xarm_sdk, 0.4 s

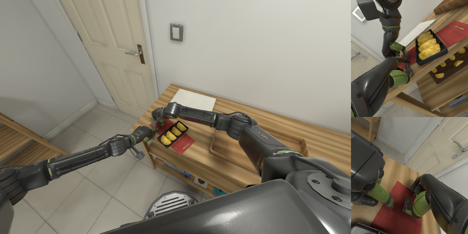R 562 -22 1, 7 4 -100, 85 52 8, 10, tips 17 29 107, 17 65 108, 7 43 74, -10 40 66, -22 39 60. L 468 40 -11, 22 -22 -95, -67 68 -31, 0, tips 32 -78 94, 29 -110 121, 5 -40 64, -10 -38 59, -22 -38 54. Base. Head -14 50. Camera 97 -18 593, 62 -16 -77, -24 -97 0
right.set_servo_cartesian([561.9, -21.8, 0.9, 175.5, 0.1, 121.3])
right.set_gripper_position(87)
right.move_thumb(17.4, 29.2, 106.6)
right.move_index(17.5, 64.9, 107.9)
right.move_middle(6.5, 43.2, 74.0)
right.move_ring(-10.2, 39.9, 65.8)
right.move_little(-21.8, 38.8, 59.6)
left.set_servo_cartesian([467.7, 40.2, -11.5, -162.1, 0.2, -135.5])
left.set_gripper_position(0)
left.move_thumb(32.3, -78.1, 94.5)
left.move_index(28.6, -110.1, 121.2)
left.move_middle(5.4, -40.1, 63.6)
left.move_ring(-10.0, -37.7, 58.8)
left.move_little(-22.1, -37.6, 54.3)
base.move(0.0, 0.0, 0.0)
head.move(-13.9, 49.9)

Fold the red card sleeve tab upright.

right.set_servo_cartesian([560.6, -22.4, -3.4, 178.2, 0.1, 121.3])
right.set_gripper_position(80)
right.move_thumb(17.4, 28.7, 107.2)
right.move_index(17.8, 63.7, 107.3)
right.move_middle(6.5, 44.1, 73.7)
right.move_little(-21.5, 38.8, 59.7)
left.set_servo_cartesian([465.2, 43.3, -20.9, -164.1, 0.4, -135.3])
left.move_thumb(32.2, -78.0, 94.4)
left.move_index(27.2, -94.2, 125.7)
left.move_middle(5.4, -39.7, 63.5)
left.move_ring(-10.1, -37.1, 58.7)
left.move_little(-21.7, -37.7, 54.9)
base.move(0.1, 0.0, 0.0)
head.move(-13.8, 49.9)
